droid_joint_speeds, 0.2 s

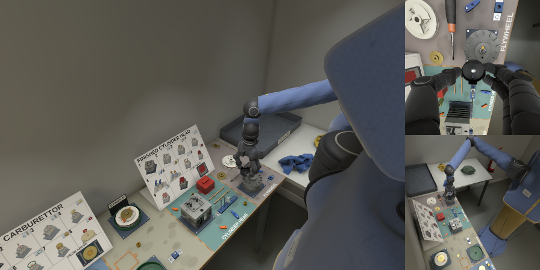R joints 92 104 -113 119 -70 -12 -54, 369 -696 147, 3 0 -100, -92 39 -3, 46, tips 0 -35 176, 15 34 178, -15 34 178. Torso joints 912. Camera 208 230 1042, 32 -74 -59, -93 -37 -3

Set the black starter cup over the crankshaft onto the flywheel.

[-0.09, 0.05, -0.03, 0.14, 0.04, -0.07, 0.02, 0.79, 0.000, 0.000, 0.000, 0.000, 0.000, 0.000, 0.000, 0.000, 0.000, 0.000]
